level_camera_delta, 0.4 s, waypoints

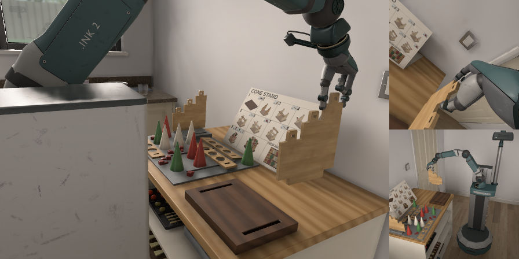R 348 134 668, 0 100 1, 90 0 45, 39, tips 15 8 125, 15 81 125, 6 45 62. Base. Camera 473, 1 31 95, 100 -4 0

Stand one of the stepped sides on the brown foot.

R403584462498496500485t503533494i504468492m500500500
